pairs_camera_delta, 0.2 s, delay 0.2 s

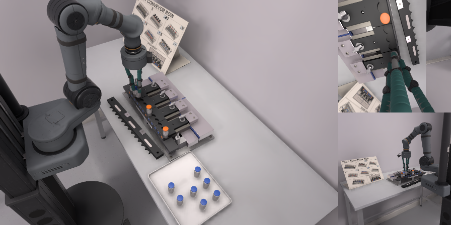R -139 -109 1133, -1 66 75, -48 66 -58, 21. Base. Camera 1746, 1 -66 -75

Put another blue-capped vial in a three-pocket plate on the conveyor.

position x=-3 y=+6 z=+12 rotation rx=-0.1 ry=+0.0 rz=+0.0 grip=-4 | base forward=+0 left=+0 turn_left=+0.0
